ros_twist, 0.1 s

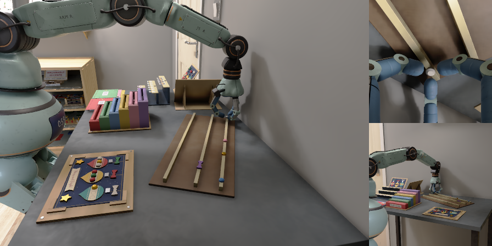R 661 -111 18, 0 0 -100, -13 99 0, 20, tips 0 -18 133, 16 9 133, -15 9 133. Base. Camera 349 -848 336, 18 90 -40, 98 -19 2

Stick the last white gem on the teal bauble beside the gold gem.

twist: {linear: {x: 0.000, y: 0.000, z: 0.000}, angular: {x: 0.00, y: 0.00, z: 0.00}}
gripper: {position: 0.014}
thumb: {thumb_x: 0.000, thumb_y: 0.049, thumb_z: -0.001}
index: {index_x: -0.050, index_y: -0.029, index_z: -0.001}
middle: {middle_x: 0.050, middle_y: -0.030, middle_z: -0.001}
cmd_vel: {linear: {x: 0.000, y: 0.000}, angular: {z: 0.00}}
